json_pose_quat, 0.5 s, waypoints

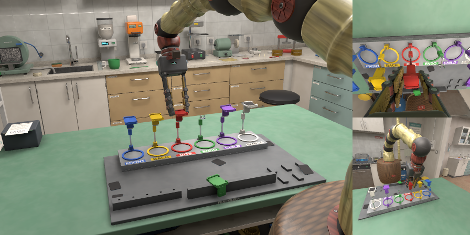R 747 -48 168, -40 8 -91, -20 -98 0, 36. Base. Camera -114 394 483, 84 -42 -34, -46 -89 -3
{"arm": {"position": [0.747, -0.048, 0.168], "rotation": [0.019, -0.973, 0.100, 0.206], "gripper": 0.036}, "base": [0.000, 0.000, 0.000]}

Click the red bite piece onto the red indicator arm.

{"arm": {"position": [0.749, -0.048, 0.172], "rotation": [0.021, -0.973, 0.100, 0.207], "gripper": 0.027}, "base": [0.000, 0.001, -0.001]}
